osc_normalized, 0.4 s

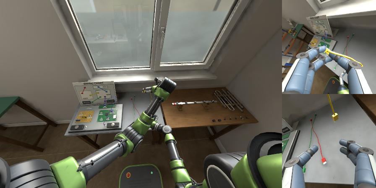R 541 -114 838, 80 19 -57, 0 -95 -31, 56, tips 0 -37 146, 12 35 146, -12 36 147. L 607 -77 1139, 43 69 -59, 39 -73 -57, 0, tips 0 7 143, 12 -15 148, -12 4 141. Base. Camera 112 -8 1668, 67 -5 -74, -7 -100 0

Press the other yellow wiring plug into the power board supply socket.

[-0.003, -0.003, 0.002, 0.005, 0.003, -0.011, 0.58, 0.000, 0.064, -0.009, 0.000, -0.042, -0.006, 0.000, -0.052, -0.005, 0.000, 0.000, 0.000, 0.000, 0.000, 0.000, 1.00, 0.000, 0.000, 0.000, 0.000, 0.000, 0.000, 0.000, 0.000, 0.000, 0.000, 0.000, 0.000]
